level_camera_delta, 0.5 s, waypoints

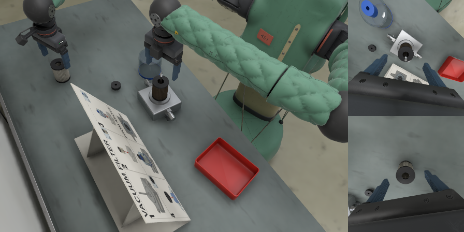R -350 795 768, 0 100 0, -85 0 53, 95. L 23 705 668, 0 100 0, 80 0 -60, 95. Camera 897, 7 82 56, 100 -9 0

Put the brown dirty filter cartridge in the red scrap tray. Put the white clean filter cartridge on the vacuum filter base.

R502539501 L499558499
